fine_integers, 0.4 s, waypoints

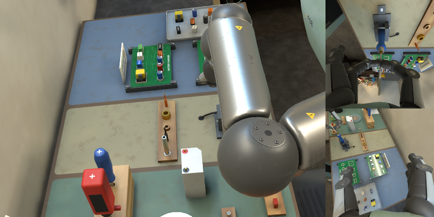R 476 -393 1139, 36 65 -67, 93 -33 17, 126, tips 0 -75 145, 23 74 147, 0 74 147, -23 74 147. L 335 -19 975, -10 -44 -89, 98 -21 -1, 0, tips 0 10 129, 23 -84 142, 0 -5 131, -23 -84 142. Camera 454 727 1692, 4 -70 -72, -99 8 -13
47634,-39316,113950,-20697,-15773,-10628,12610,0,-7529,14510,2303,7361,14675,0,7361,14675,-2303,7361,14675,33548,-1868,97465,21737,17684,-5354,0,0,1045,12923,2303,-8367,14212,0,-504,13106,-2303,-8371,14201

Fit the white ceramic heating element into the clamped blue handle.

47636,-39312,113951,-20701,-15787,-10636,12610,0,-7528,14510,2303,7360,14675,0,7360,14675,-2303,7360,14675,33553,-1838,97284,21742,17677,-5350,0,0,348,12522,2303,-8192,14294,0,597,12406,-2303,-8194,14284
